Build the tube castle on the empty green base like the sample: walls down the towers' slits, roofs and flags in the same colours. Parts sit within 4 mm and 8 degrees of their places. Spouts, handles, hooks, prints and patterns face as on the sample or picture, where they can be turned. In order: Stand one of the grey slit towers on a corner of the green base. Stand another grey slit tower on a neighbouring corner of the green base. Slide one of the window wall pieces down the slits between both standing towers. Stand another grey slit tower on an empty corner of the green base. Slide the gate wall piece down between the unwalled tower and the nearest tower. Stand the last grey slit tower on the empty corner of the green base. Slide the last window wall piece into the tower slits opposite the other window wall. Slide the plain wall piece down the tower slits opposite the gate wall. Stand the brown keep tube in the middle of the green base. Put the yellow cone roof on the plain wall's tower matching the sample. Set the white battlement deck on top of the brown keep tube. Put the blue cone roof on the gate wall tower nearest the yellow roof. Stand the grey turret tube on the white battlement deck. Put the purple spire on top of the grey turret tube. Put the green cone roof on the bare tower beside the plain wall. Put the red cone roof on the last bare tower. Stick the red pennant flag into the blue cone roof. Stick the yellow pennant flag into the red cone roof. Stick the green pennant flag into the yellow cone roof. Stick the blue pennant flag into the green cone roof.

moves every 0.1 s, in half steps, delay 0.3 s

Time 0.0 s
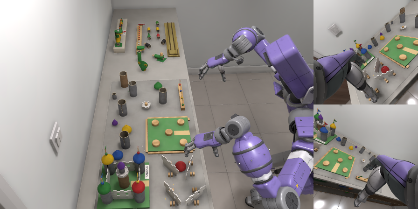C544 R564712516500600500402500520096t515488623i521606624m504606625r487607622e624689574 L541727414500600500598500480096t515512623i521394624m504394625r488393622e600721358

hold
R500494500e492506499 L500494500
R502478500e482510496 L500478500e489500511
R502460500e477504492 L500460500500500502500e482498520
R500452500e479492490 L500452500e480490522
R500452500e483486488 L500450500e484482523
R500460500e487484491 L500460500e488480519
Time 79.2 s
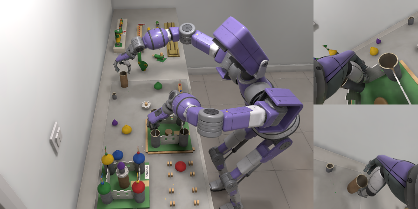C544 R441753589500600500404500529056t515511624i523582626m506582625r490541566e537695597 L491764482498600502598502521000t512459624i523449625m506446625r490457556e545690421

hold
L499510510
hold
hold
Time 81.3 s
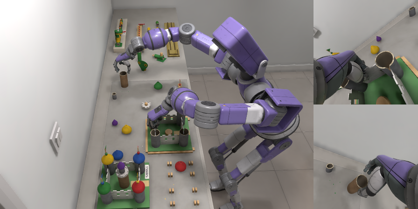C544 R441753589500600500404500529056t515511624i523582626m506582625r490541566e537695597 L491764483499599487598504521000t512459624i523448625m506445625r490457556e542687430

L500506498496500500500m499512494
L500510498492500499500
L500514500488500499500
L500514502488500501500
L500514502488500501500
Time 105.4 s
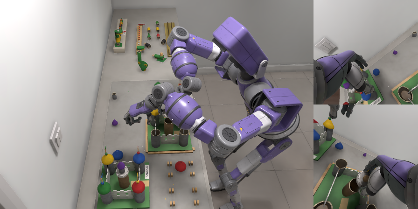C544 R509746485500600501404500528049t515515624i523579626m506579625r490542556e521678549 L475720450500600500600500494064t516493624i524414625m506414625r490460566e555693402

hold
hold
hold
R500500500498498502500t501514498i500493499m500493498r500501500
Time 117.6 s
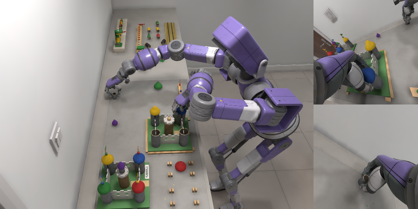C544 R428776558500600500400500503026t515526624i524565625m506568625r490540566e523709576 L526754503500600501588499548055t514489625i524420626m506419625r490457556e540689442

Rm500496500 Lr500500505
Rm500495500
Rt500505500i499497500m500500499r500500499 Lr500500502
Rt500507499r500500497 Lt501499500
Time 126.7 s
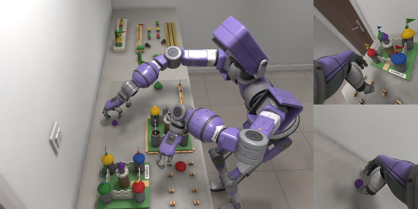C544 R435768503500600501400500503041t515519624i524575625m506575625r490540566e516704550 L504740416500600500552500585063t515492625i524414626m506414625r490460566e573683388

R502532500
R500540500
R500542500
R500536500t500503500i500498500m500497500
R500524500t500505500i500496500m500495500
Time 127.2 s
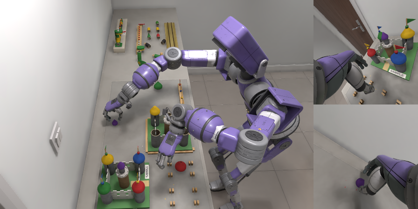C544 R435773503500600501400500503041t515519624i524575625m506575625r490540566e516707550 L504740416500600500552500585063t515492625i524414626m506414625r490460566e573683388

R500510500m500495500
Rt500504500i500496500m500495500
R500502500t500503500i500496500m500495500
Rt500503500m500495500
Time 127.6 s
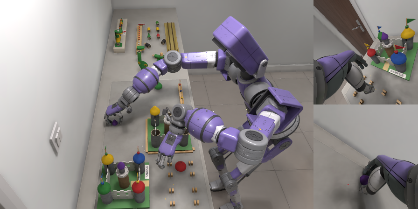C544 R435779503500600500400500503034t515522624i524572625m506571625r490540566e516710548 L504740416500600500552500585063t515492625i524414626m506414625r490460566e573683388

Rt500498500i500496500m500500499
Rm500501499
Rt500499500i500496501m500501500
Ri500496500
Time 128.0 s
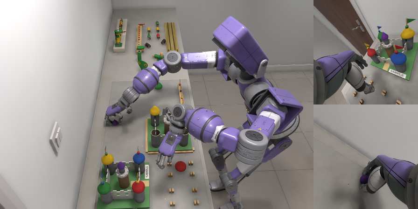C544 R435779503500600501400500503028t515524624i524568625m506567626r490540566e516710548 L504740416500600500552500585063t515492625i524414626m506414625r490460566e573683388

Ri499495500
Rt501505499i499499499m500498499
Rt501506499r500500498
Rt501506499i500499499m500498499r500500497
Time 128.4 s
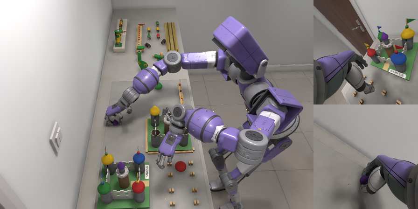C544 R435779503500600501400500503029t515522624i524564626m506569626r490540566e516710548 L504740416500600500552500585063t515492625i524414626m506414625r490460566e573683388

Ri500497500r500500497
Rt500504500r500500497
Ri499496499r500501498
Rt500505500m500498500r500501498
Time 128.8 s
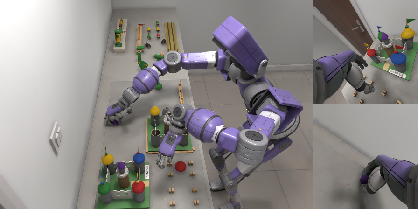C544 R435779503500600501400500503027t515524624i524565625m506567625r490541564e516710548 L504740416500600500552500585063t515492625i524414626m506414625r490460566e573683388

Rt500506499m500497500
Rr500500499
hold
hold
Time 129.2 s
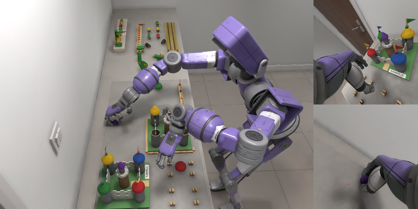C544 R435779503500600501400500503026t514524625i524564625m506567625r490541561e516710548 L504740416500600500552500585063t515492625i524414626m506414625r490460566e573683388

R508488499
R518476496
R539460492
R560450486
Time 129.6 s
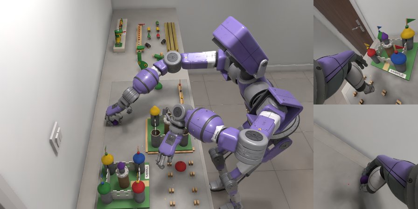C544 R435779503500600501400500503026t514524625i524564625m506567625r490541560e516709549 L504740416500600500552500585063t515492625i524414626m506414625r490460566e573683388

R576442481t501506499
R586440478t501507499m500497499r500500499
R590440478i500496499e513448535
R592440479t501508498r500501498e511450529
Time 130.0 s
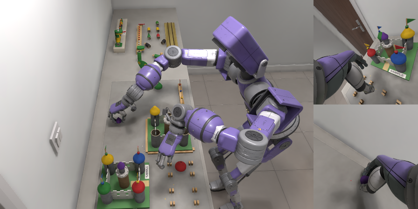C544 R444770501500600500400500503026t514524625i524564625m506567625r490541560e517701557 L504740416500600500552500585063t515492625i524414626m506414625r490460566e573683388

R597440477e512454519
R595442477e513456515
R597440475
R599442475 L500500500
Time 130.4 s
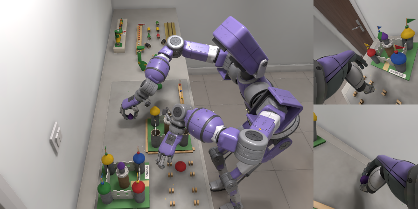C544 R463758496499600500400499503026t514524624i524564625m506567625r490542558e519691563 L504740416500600500552500585063t515492625i524414626m506414625r490460566e573683388

R597444475
R597446475
R599448475
R597454475
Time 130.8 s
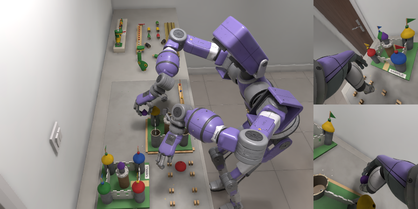C544 R483746491499600500400499503026t515525624i524564625m506567625r490542558e521683564 L504740416500600500552500585063t515492625i524414626m506414625r490460566e573683388

R580472479e508464475
R562492484e504478476
R537506489t501506499e500492484
R521510494t501505500i499497500
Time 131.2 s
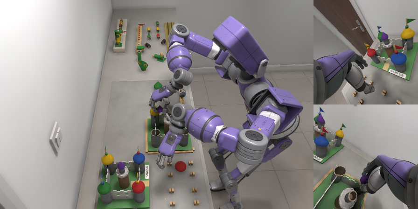C544 R502736486499600500400499503026t515525624i524564625m506567625r490542558e523675560 L504740416500600500552500585063t515492625i524414626m506414625r490460566e573683388

R508510499r500500501
R502508500t500506499
Ri500497499r500499501
hold
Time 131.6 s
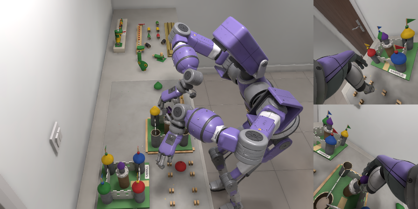C544 R509737484500600500400500503026t515524625i524564626m506567625r490542558e523674557 L504740416500600500552500585063t515492625i524414626m506414625r490460566e573683388

hold
R498500498498500498500
R498502498
R496508500498500498500
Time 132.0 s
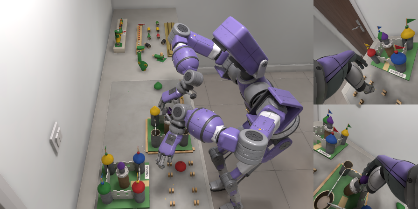C544 R509738485500600501400500503026t514524625i524564626m506567625r490541559e523675557 L504740416500600500552500585063t515492625i524414626m506414625r490460566e573683388

R498514500498500498500
R498518500
R500520500
R500514500
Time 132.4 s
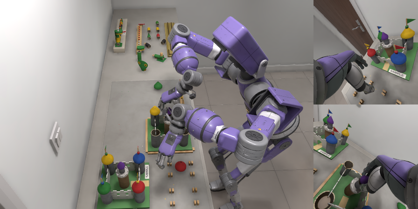C544 R509739484501600499400501503026t514524625i524564626m506567625r490541559e522676558 L504740416500600500552500585063t515492625i524414626m506414625r490460566e573683388

R500508500
hold
hold
R500504500t501505499m500498499
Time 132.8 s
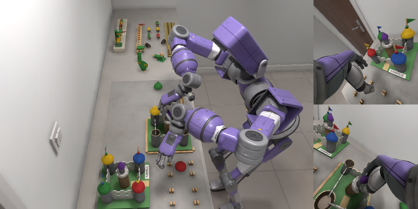C544 R509742484502600499400502503026t514524625i524564626m506566625r490541559e522678557 L504740416500600500552500585063t515492625i524414626m506414625r490460566e573683388

Rt500502500i500499500m500499500
Rt500499500i500501500m500501500
R500502500t500499500i500502500m500502500
R500500500t500498500i500502500m500502500
R500496500t500498500i500503500m500503500
R500488500t500495500i500507500m500505500r500500501
R500476500t501497500i500509500m500505500r500499504
R500458500i500506500r500499505
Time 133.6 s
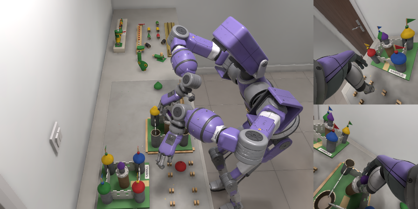C544 R509742484502600499400502503030t514522625i524566626m506568625r490541559e522678557 L504740416500600500552500585063t515492625i524414626m506414625r490460566e573683388

R500442500t500501500r500499504
R500434504t500495500i499506500m500506501r500500503
R495434512t500489500i499511500m500511500
R487452531i500510500m500511500
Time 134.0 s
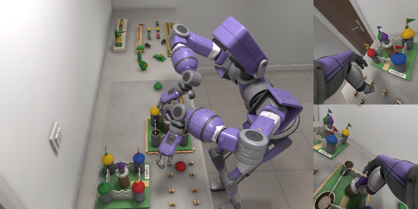C544 R509736484502600499400502503040t515519625i524574626m507574625r490540563e523674558 L504740416500600500552500585063t515492625i524414626m506414625r490460566e573683388

R479478554500504500500m500506500e517498554
R471502578500506500500e519514574
R465518593500506500500e524526589
R460528601500506500500
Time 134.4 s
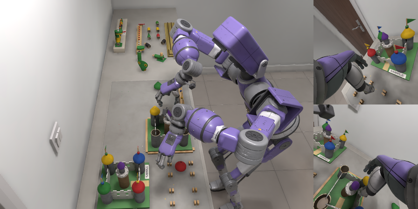C544 R507724488502600499400502503061t515509625i524585626m507585625r490540566e527671566 L504740416500600500552500585063t515492625i524414626m506414625r490460566e574683388

R460530605502506500500
R460532605502506500500
R460532603500506500500
R460532603500506500500
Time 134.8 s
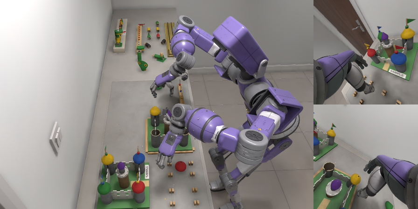C544 R500728508502600499400502507062t515508625i524586626m507586626r490540566e533678584 L504740416500600500552500585063t515492625i524414626m506414625r490460566e574683388

R460530605502508500500e552540567
R460530605502508502500e553536557
R460530605500506502500e555538553
R460530603500506502500
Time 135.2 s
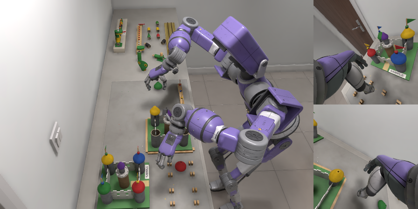C544 R492735529502600499401502511063t515508625i524586626m507586626r490540566e542688600 L504740416500600500552500585063t515492625i524414626m506414625r490460566e574683388

R460532605500506500500
R460532605502508500500
R460530605502508502500
R460530603502506502500
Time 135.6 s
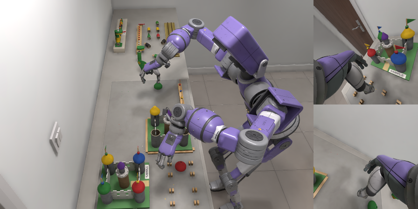C544 R483741551501600499401501516063t515508625i524586626m507586626r490540566e553696610 L504740416500600500552500585063t515492625i524414626m506414625r490460566e574683388

R460530603500506502500
R460530603500506502500
R460530603500506502500
R460530601502508500500
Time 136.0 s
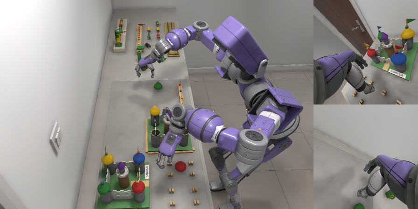C544 R475747573501600500402501521063t515508625i524586626m507586626r490540566e560701614 L504740416500600500552500585063t515492625i524414626m506414625r490460566e574683388

R463532597502508500500
R468536583
R476540564500504502500
R484536541
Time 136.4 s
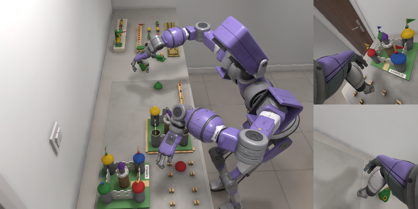C544 R467754594501600499403501526063t515508625i524586626m507586626r490540566e561703615 L504740416500600500552500585063t515492625i524414626m506414625r490460566e574683388

R492528521
R497516506e496496500
Re498496500
R498500500
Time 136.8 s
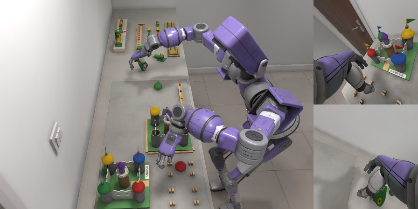C544 R463761606500600499404501528063t515508625i524586626m507586626r490540566e560704614 L504740416500600500552500585063t515492625i524414626m506414625r490460566e573683388

R500502500
hold
hold
hold
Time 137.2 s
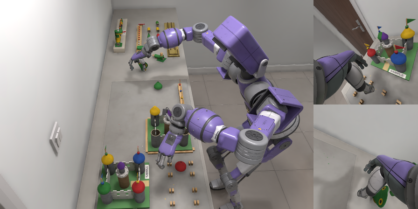C544 R463763606500600500404500528063t515508625i524586626m507586626r490540566e559703614 L504740416500600500552500585063t515492625i524414626m506414625r490460566e573683388

B497504500
B491510500
B485518500
B479525500
B475530500
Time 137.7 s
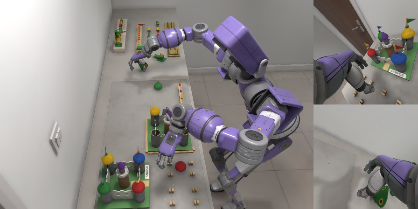C544 R464763605500600499404501528063t515508625i524586626m507586626r490540566e561703613 L505740415501600500552500585063t515492625i524414626m506414625r490460566e575683386

B472533500
B470536500
B470535500
B473532500
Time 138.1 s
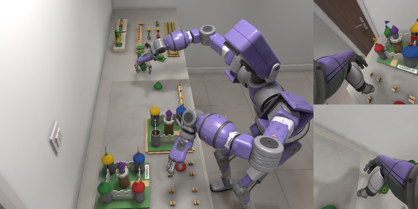C544 R476763596500600499404500528063t515508625i524586626m507586626r490540566e573703604 L517740406500600500552500585063t515492625i524414626m506414625r490460566e587683377

B476528500
B481522500
B487516500
B493508500
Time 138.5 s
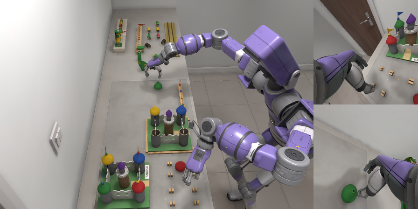C544 R491762585500600500404500528063t515508625i524586626m507586626r490540566e588703593 L532740395500600500552500585063t515492625i524414626m506414625r490460566e602683367

hold
hold
hold
hold
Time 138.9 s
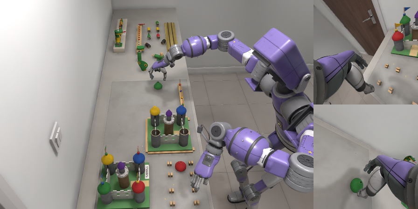C544 R496762582500600500404500528063t515508625i524586626m507586626r490540566e592703590 L537740391500600500552500585063t515492625i524414626m506414625r490460566e606683363

hold
hold
hold
hold
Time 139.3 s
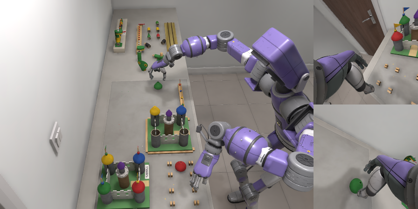C544 R495763582500600500404500528063t515508625i524586626m507586626r490540566e592703590 L537740392500600500552500585063t515492625i524414626m506414625r490460566e606683364

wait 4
R500510500
R500520500
R500530500
R500536500
R500542498
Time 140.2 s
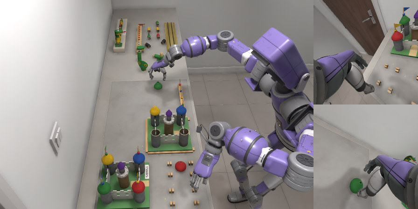C544 R495764582500600499404500528063t515508625i524586626m507586626r490540566e592704590 L537740392500600500552500585063t515492625i524414626m506414625r490460566e606683364

R500546498
R500546498
R500540500t500503500i500498500m500497500
R502526502t500505500i500496500m500495500
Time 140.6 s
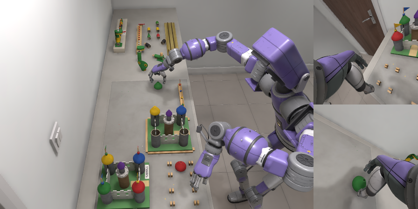C544 R495772582500600499404500528063t515508625i524586626m507586626r490540566e590705589 L537740392500600500552500585063t515492625i524414626m506414625r490460566e606683364

R500512500i500496500m500495500
Rt500504500i500495500m500495500
Rt500504500i500495500m500495500
R500500500t500499500i500495500m500498500
